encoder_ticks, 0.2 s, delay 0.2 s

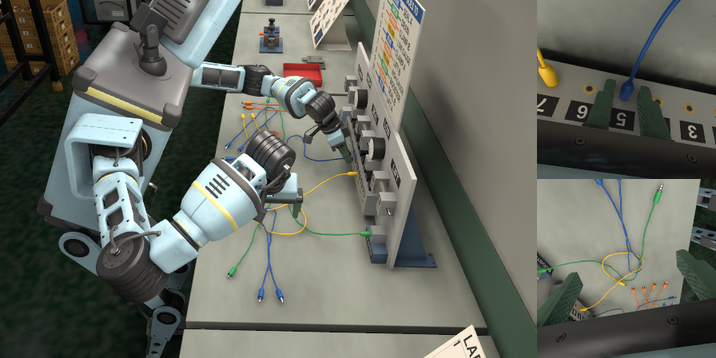R joints 109 75 -57 113 115 -102 -45, 406 -342 239, 0 34 -94, -100 1 0, 110. L joints 98 26 -72 84 48 -79 54, 668 135 64, 51 -1 -86, 2 100 0, 27. Torso joints 416. Base. Camera 393 -1113 912, 1 80 -60, 100 0 2
3291,2897,1395,3331,3352,891,1536,110,3163,2339,1225,3003,2598,1146,2668,27,416,0,0,2048

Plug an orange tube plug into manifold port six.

3292,2898,1395,3332,3353,891,1536,110,3164,2353,1229,3034,2602,1131,2674,29,416,0,0,2048
